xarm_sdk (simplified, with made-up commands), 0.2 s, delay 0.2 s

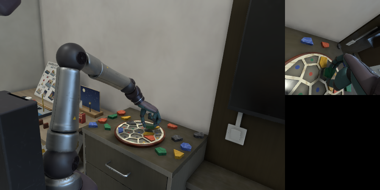R 536 -98 57, -9 -12 -99, 62 -79 4, 35, tips 15 21 124, 23 71 125, 6 71 125, -10 42 56, -22 42 51. Base. Camera -351 -512 548, 84 44 -32, 48 -87 6
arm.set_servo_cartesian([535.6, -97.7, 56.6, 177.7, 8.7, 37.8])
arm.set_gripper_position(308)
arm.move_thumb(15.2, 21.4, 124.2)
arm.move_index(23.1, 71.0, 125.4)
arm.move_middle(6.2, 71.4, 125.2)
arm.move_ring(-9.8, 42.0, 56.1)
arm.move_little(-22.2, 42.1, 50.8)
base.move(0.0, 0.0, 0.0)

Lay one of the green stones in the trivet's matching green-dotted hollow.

arm.set_servo_cartesian([530.1, -97.4, 47.6, 178.1, 9.1, 37.7])
arm.set_gripper_position(180)
arm.move_thumb(16.2, 35.4, 121.3)
arm.move_index(22.5, 64.4, 124.2)
arm.move_middle(6.0, 65.1, 123.9)
arm.move_ring(-9.9, 42.1, 56.1)
arm.move_little(-21.9, 42.1, 50.7)
